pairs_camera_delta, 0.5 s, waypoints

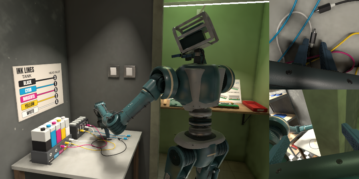R 323 -245 1367, -89 22 -41, -45 -17 88, 110. L -179 309 1246, 22 95 23, 12 21 -97, 24. Base. Camera 570, 1 -98 -18

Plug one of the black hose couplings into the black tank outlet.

R: position x=+0 y=+0 z=+0 | L: position x=+6 y=+21 z=+7 rotation rx=-0.8 ry=+0.7 rz=-4.1 grip=-22 | base forward=+0 left=+0 turn_left=+0.0
